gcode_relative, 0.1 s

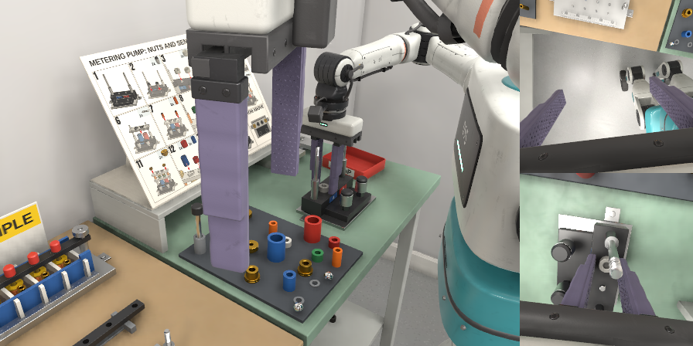R 368 -267 56, 0 0 -100, 94 -33 0, 33. L 330 320 366, 0 0 -100, 0 -100 0, 128. Base. Camera 240 609 549, 27 -84 -47, -95 -31 0

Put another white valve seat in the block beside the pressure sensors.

T1 G91 G1 X-0.1 Y0.1 Z12.1 A0.0 B0.0 C0.0 S32.2
